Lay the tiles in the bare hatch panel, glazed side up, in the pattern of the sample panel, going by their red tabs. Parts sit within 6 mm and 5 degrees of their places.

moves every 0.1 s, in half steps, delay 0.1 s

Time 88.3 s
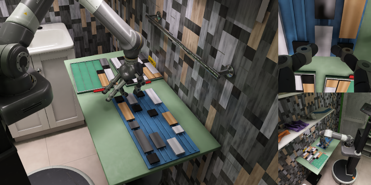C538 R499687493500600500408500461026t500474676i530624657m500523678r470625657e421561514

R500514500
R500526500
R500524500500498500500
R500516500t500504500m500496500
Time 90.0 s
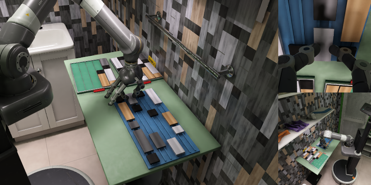C538 R499692493500600500408500460017t500479676i530613667m500519678r470612667e423564516

R491480511i500492505r500495503
R484480527i500492505r500498501
R471484544499502503500i500492505r500496502
R459490559i500493504r500495503
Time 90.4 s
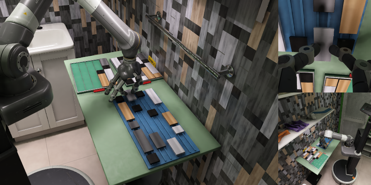C538 R496688497500600500408500460017t500479676i530603673m500519678r470606671e419561515

R451496572499502503500
R445500580499502503500r500496502
R443500585499502503500
R443500585499502503500
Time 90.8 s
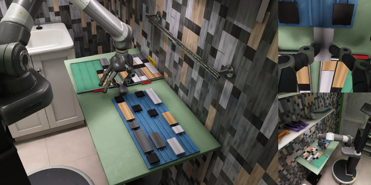C538 R485687514498600499407498462017t500479676i530598675m500519678r470601674e407562519

R443500585499502504500i500499500r500498501
R444500583
R445500585499502503500
R443500585499502503500i500498501r500498501
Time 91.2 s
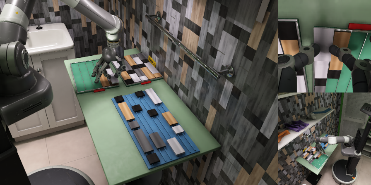C538 R472687533496600498407495464017t500479676i530597676m500519678r470599675e394565521

R442500583
R444500583501502504500
R445500585501502504500
R444504583499502504500
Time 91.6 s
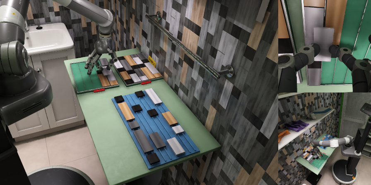C538 R459687552494600498406493465017t500479676i530595677m500519678r470597676e384569523

R449506573
R460506561501502502500
R473506543
R482504527
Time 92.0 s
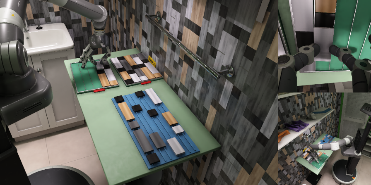C538 R449688567492600497406491467017t500479676i530595677m500519678r470597676e379574524

R491502511
hold
hold
hold
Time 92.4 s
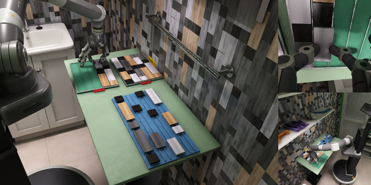C538 R447689569492600497406491467017t500479676i530595677m500519678r470597676e378576525

hold
R501510502501500502500
R501520502
R500520500
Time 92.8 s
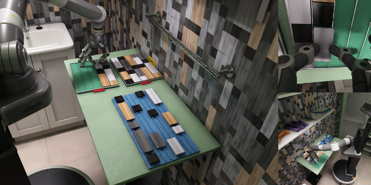C538 R447690569491600497406491467017t500479676i530595677m500519678r470597676e378576525

R501512497
R502506495
R505504496
R501504497504500492500
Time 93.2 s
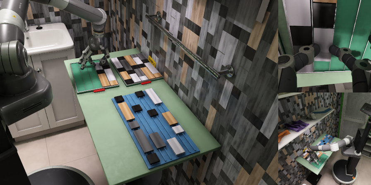C538 R448693569491600497406491467017t500479676i530595677m500519678r470597676e379578526

R497504497506500485500
R495504498504500486500t500507497i500508496m500486494r500507496
Rt500501499i500520488m500496498r500519488
Rt500496500i500521487m500503499r500520488
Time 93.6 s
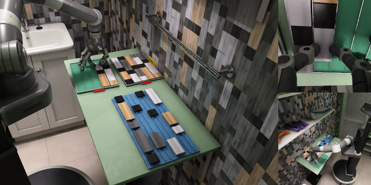C538 R447693569499600500406499466017t500479676i530598675m500519678r470600674e373578525

Rt500496500i500516490m500504500r500516489
Rt500495500i500514489m500504500r500513490
Rt500495501i500510492
Rt500495501m500501500
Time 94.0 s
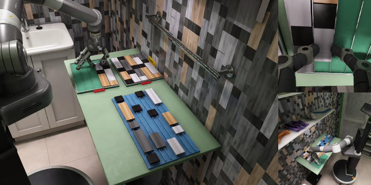C538 R447694569499600500406499466022t500477675i530620661m500523678r470621660e373578525

R502494499
R501484497t500495501
R506476487t500495501
R512474473t500499500
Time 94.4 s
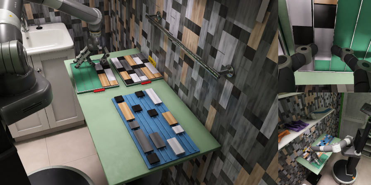C538 R448691568499600500406500466027t500473676i530625657m500523678r470624657e372577524

R522478454500498500500t500502500
R529484437
R537490422
R540498412
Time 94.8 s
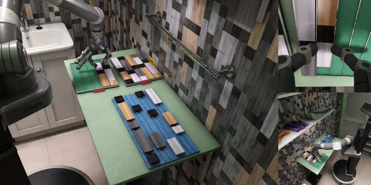C538 R453687557499600501406500465026t500474676i530625657m500523678r470624657e374571522

R543500409498498501500e528480495
R543500411
R541500410
R541500410
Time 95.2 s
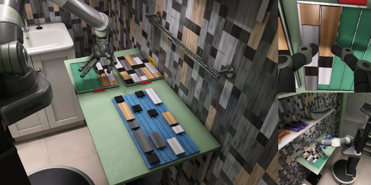C538 R462687537499600500407499464025t500475676i530625657m500523678r470624657e380565520

R541500410
R541500410500498500500
R541500410
R543498409
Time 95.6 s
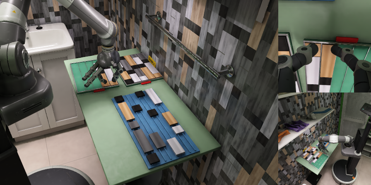C538 R471687517499600501407499464025t500475676i530625657m500523678r470624657e391560518

R543498409
R541500410497498499500
R541500412
R541500412
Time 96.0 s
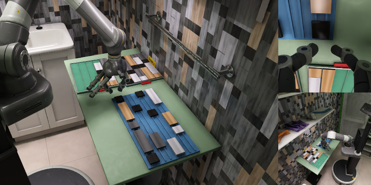C538 R481687496499600500407499463025t500475676i530625657m500523678r470624657e404557515

R541500410500500500500
R541500410500498500500
R543500409
R543500409
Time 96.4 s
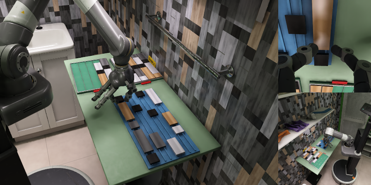C538 R490687476499600501408499462025t500475676i530625657m500523678r470624657e420555510

R541498410
R540498412
R537500422499498498500
R530500435
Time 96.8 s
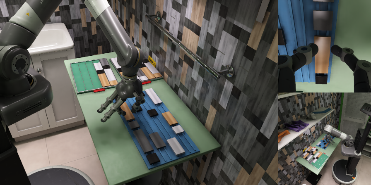C538 R499687456499600500408499461025t500475676i530625657m500523678r470624657e436555503

R522500452
R514500472
R506500487
hold
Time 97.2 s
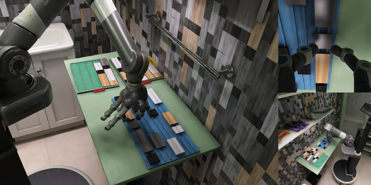C538 R503687447500600500408500461025t500475676i530625657m500523678r470624657e445556497

hold
hold
R498514501
R498526501500498500500
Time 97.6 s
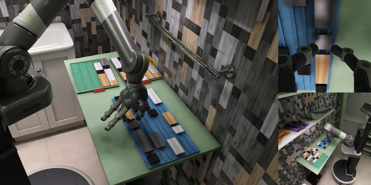C538 R503687447500600500408500461025t500475676i530625657m500523678r470624657e445556497

R500524500
R502516499t500504500m500496500
R500510500t500505500m500495500
Rt500505500
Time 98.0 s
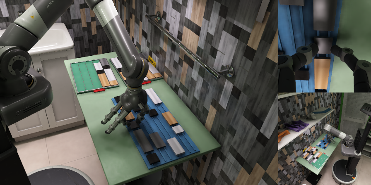C538 R503692447500600500408500460022t500476676i530625657m500522678r470624657e448559498

Rt500505500m500495500
Rt500499500m500495500
Rt500502499m500496499
Rt500506497i500496504m500490496r500497502
Rt500512496i500493506m500485493r500493506
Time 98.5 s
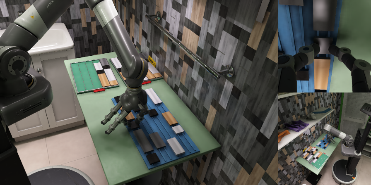C538 R503692447500600500408500460017t500478676i530625657m500518679r470624657e448559498

R500502500t500513495i500493506m500483492r500492507
Ri500492506m500483493r500492506
R500500500i500492506r500492506
R500498500i500492506r500492506
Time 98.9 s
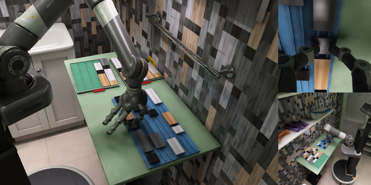C538 R503692447500600500408500460017t500478676i530618663m500519678r470617664e448559498

R500490500i500492505r500492505
R499482503i500492505r500492505
R494480513i500492505r500496502
R486482528498500501500i500492505r500495503
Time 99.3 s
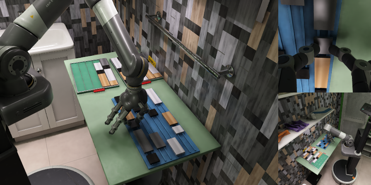C538 R503690447500600500408500460017t500478676i530608670m500519678r470606671e447558498

R478486548i500493504r500495503
R472490567
R464496580501502502500
R459500590499502503500
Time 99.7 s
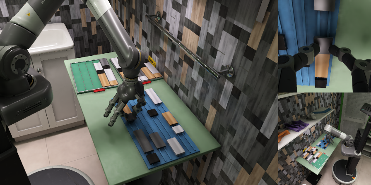C538 R499687457500600499408500460017t500478676i530600675m500519678r470601674e437555503

R459500595499502503500
R459500595
R458500593501500502500
R458500593501500502500
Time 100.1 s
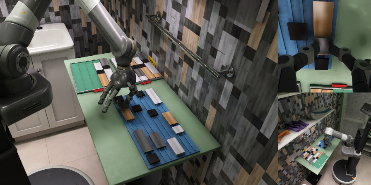C538 R490687478498600499408498461017t500478676i530599675m500519678r470601674e421556511

R458500593501502502500
R458500593499502503500
R458500593
R459500595501500502500
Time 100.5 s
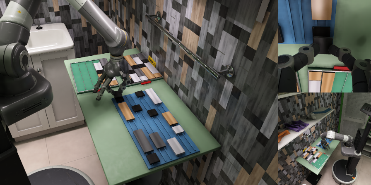C538 R480687499497600498407497463017t500478676i530599675m500519678r470601674e405558516

R458500593501502504500
R460500594
R460500594501500502500
R458500593
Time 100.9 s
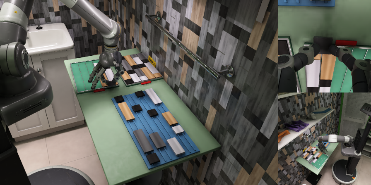C538 R471687520496600498407495463017t500478676i530599675m500519678r470601674e393561519

R458500593501502502500
R459500595501502502500
R460500592
R458500593501500502500
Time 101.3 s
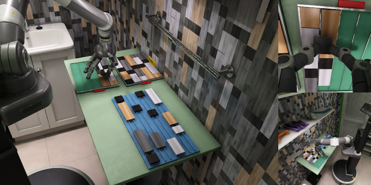C538 R461687541494600497407494464017t500478676i530599675m500519678r470601674e384566521

R458500593501502502500
R460500594501502502500
R459502595501500502500
R459504590501500502500
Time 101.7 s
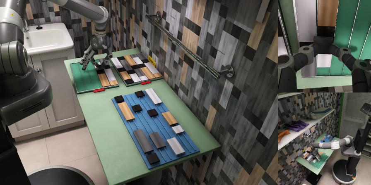C538 R452687562493600497406493466017t500478676i530599675m500519678r470601674e379573524

R464504580501502502500e490542514
R470506567e484554516
R479508550e491542511
R488506532e500522506
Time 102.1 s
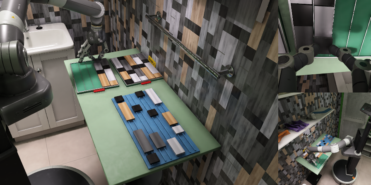C538 R444688580492600496406491467017t500478676i530599675m500519678r470601674e376583527

R496500512e501508504
R499498503
hold
R502500499501500502500
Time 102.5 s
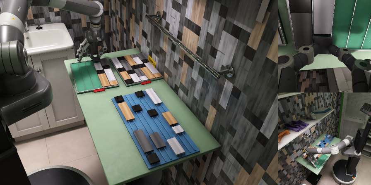C538 R442689584492600496406491466017t500478676i530599675m500519678r470601674e376586528

R502500499
hold
hold
R497510499
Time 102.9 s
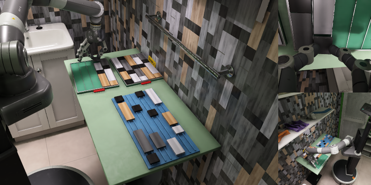C538 R442689584491600497406491466017t500478676i530599675m500519678r470601674e377586528

R497518499
R499514498
R502506495
R502506495
